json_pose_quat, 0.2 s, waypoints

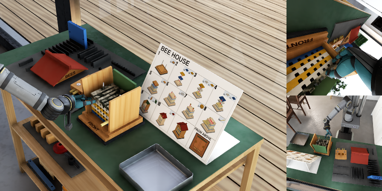R 589 -205 118, 95 -22 -22, 15 94 -31, 20, tips 13 17 105, 13 61 106, 6 37 62. Base. Camera -93 -1333 1131, 51 61 -60, 77 -64 1
{"arm": {"position": [0.589, -0.205, 0.118], "rotation": [0.599, -0.037, 0.782, -0.171], "gripper": 0.020, "thumb": [0.013, 0.017, 0.105], "index": [0.013, 0.061, 0.106], "middle": [0.006, 0.037, 0.062]}, "base": [0.000, 0.000, 0.000]}

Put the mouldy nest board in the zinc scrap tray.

{"arm": {"position": [0.590, -0.205, 0.118], "thumb": [0.012, 0.017, 0.105], "index": [0.013, 0.062, 0.106], "middle": [0.006, 0.036, 0.062]}}
